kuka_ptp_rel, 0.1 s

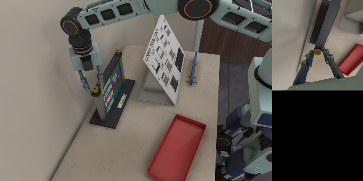R joints -23 58 -23 55 21 71 58, 671 144 228, 0 0 -100, -82 -57 0, 37. Torso joints 437. Base. Camera 309 646 812, 24 -65 -72, -96 -29 -7

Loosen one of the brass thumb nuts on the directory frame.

PTP_REL {A1 -0.87, A2 0.36, A3 -2.04, A4 0.00, A5 1.83, A6 0.36, A7 11.54}
